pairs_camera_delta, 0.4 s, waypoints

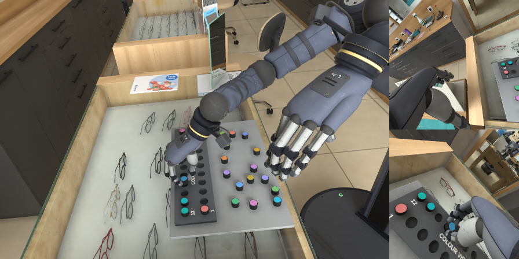R -31 133 804, 7 80 60, -94 25 -21, 14, tips 15 30 125, 24 59 126, 6 59 126, -10 41 61, -22 40 55. L 169 31 462, 9 79 61, 88 -34 32, 96, tips 15 12 123, 21 -106 124, 4 -106 125, -13 -107 122, -28 -104 102. Base. Camera 1435, -9 -79 -61

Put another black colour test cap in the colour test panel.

R: position x=+0 y=+6 z=+4 grip=-2 thumb thumb_x=+0 thumb_y=+0 thumb_z=+0 index index_x=+0 index_y=+0 index_z=+0 ring ring_x=+0 ring_y=+0 ring_z=+0 little little_x=+0 little_y=+0 little_z=+0 | L: position x=+0 y=+0 z=+0 | base forward=+0 left=+0 turn_left=+0.0
